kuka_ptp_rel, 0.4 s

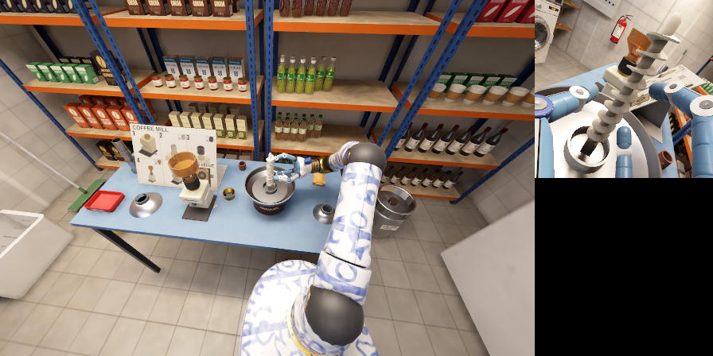R joints 30 59 10 82 64 100 -52, 546 34 204, -3 100 0, 100 3 0, 60, tips 0 -38 147, 33 19 147, -33 19 147. Torso joints 530. Base. Camera 18 140 754, 67 -10 -74, -14 -99 0

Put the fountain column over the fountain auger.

PTP_REL {A1 6.05, A2 -1.36, A3 -1.03, A4 -3.48, A5 -3.24, A6 0.00, A7 3.12}
GRIP(79.4)
SET_thumb({thumb_x 0.0, thumb_y -3.1, thumb_z 0.0})
SET_index({index_x 2.9, index_y 1.7, index_z 0.0})
SET_middle({middle_x -2.8, middle_y 1.7, middle_z 0.0})
